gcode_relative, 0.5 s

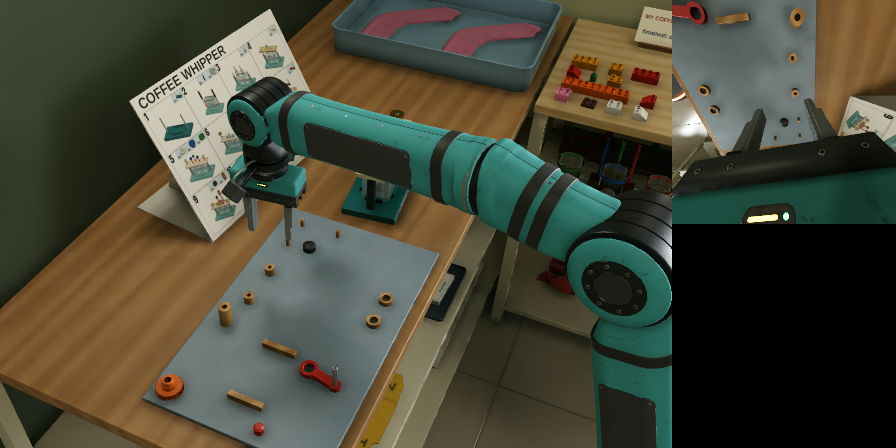R 651 -382 150, 0 0 -100, 97 -22 0, 54. Camera 458 527 980, 7 -74 -67, -100 -10 1

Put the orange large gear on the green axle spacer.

G91 G1 X54.8 Y103.5 Z-13.4
